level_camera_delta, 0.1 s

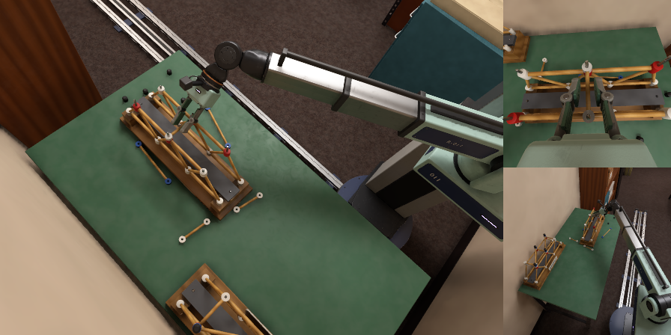R -96 804 452, -53 63 -57, -72 2 70, 24. Base. Camera 1012, 12 92 38, 99 -12 0

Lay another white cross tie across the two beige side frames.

R504485478502501497500 B500500500
